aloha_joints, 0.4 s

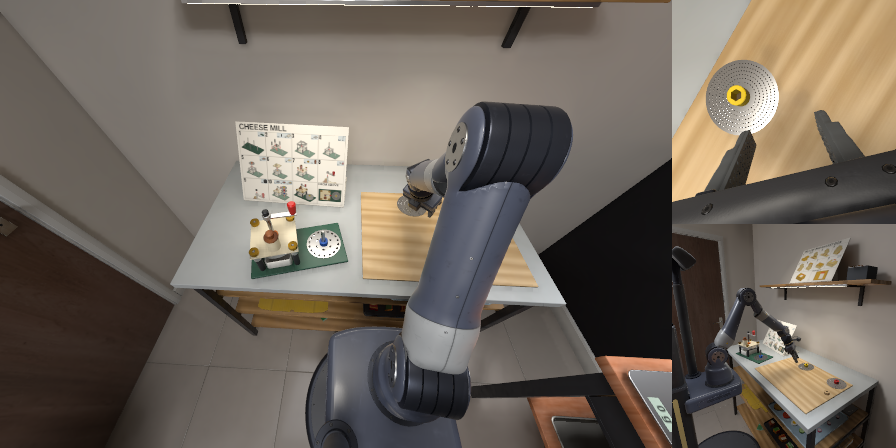R joints 8 36 93 -30 34 -120, 558 -130 95, 31 -32 -89, -72 -70 0, 64. Torso joints 521. Base. Camera 17 156 680, 62 2 -78, 3 -100 0
[0.136, 0.624, 1.621, -0.521, 0.585, -2.087, 0.59, 0.521, 0.000, 0.000, 0.000]

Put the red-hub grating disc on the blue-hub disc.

[0.293, 0.794, 1.362, -0.545, 0.694, -2.006, 0.59, 0.521, 0.000, 0.000, 0.000]
